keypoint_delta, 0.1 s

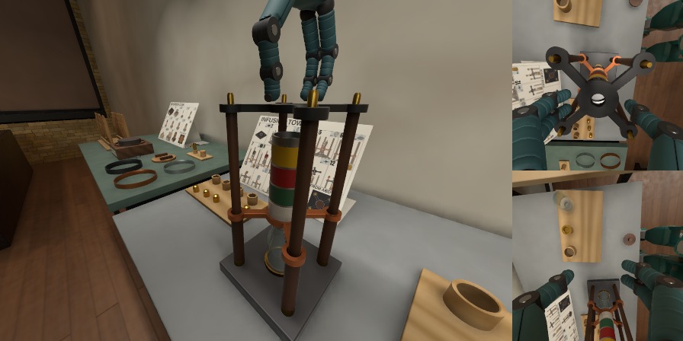R 271 9 52, 1 100 0, -71 1 -70, 68, tips 0 -43 145, 12 42 147, -12 42 146. L 52 -13 248, 0 100 1, -70 1 -71, 76, tips 0 47 145, 12 -46 147, -12 -46 147. Base. Head 43 23. Camera 1073, 0 39 92, 100 0 0

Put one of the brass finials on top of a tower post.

R500500500503500503497500497t500499500i500500500m500500500 L497491504509500507491500493t500491500i500508500m500508500 B500500500
